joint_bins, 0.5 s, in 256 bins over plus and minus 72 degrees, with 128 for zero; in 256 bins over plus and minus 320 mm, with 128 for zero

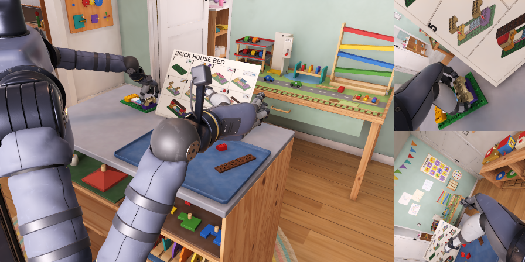R joints 1 38 30 141 73 -60 95, 443 -243 1174, 40 92 3, 90 -39 -19, 96, tips 15 -12 123, 21 106 124, 4 106 125, -13 107 122, -28 104 102. L joints 9 72 -19 87 42 -52 38, 497 599 822, -6 16 -99, -91 -42 -1, 38, tips 15 -10 124, 15 -82 125, 6 -45 62, -10 -43 56, -22 -42 51. Torso joints 681. Base. Camera 123 -782 1421, 36 80 -47, 92 -40 2

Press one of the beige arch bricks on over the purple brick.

128 128 128 128 128 128 128 255 128 128 128 128 128 128 128 128 128 128 128 128 128 128 128 128 129 128 129 129 127 128 109 127 142 130 127 115 130 128 128 128 128 128 128 128 128 128 128 128 128 128
